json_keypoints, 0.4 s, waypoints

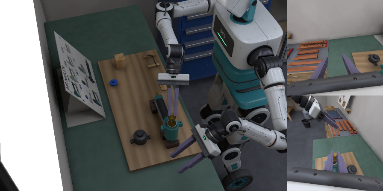R 474 264 237, 25 70 -67, 94 -34 0, 13. L 531 491 234, 77 5 -64, 6 -100 0, 60. Base. Camera 817 1168 1487, -16 -63 -76, -96 27 -3
{"right": {"points": [443.4, 180.1, 318.2, 458.5, 269.2, 237.5, 489.1, 258.0, 237.5]}, "left": {"points": [438.5, 485.2, 310.2, 533.0, 450.5, 233.5, 528.5, 530.8, 233.8]}, "base": [0.0, 0.0, 0.000]}

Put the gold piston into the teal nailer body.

{"right": {"points": [443.2, 179.2, 286.5, 464.4, 266.1, 205.9, 483.1, 259.2, 205.9]}, "left": {"points": [438.5, 485.3, 310.0, 533.0, 450.6, 233.4, 528.5, 530.8, 233.6]}, "base": [-0.1, 0.0, 0.000]}
